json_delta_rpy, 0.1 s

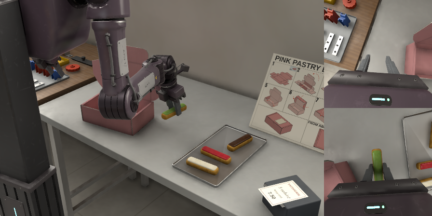R 436 -233 99, 24 -9 -97, -34 -94 1, 27. L 418 315 164, 49 1 -87, 0 -100 -1, 46. Base. Camera -761 -818 836, 77 41 -48, 46 -89 -2

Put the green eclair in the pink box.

{"right": {"position": {"x": -2.0, "y": 27.0, "z": 2.4}, "rotation": {"roll": -0.1, "pitch": 0.0, "yaw": 1.5}, "grip": 0.24}}
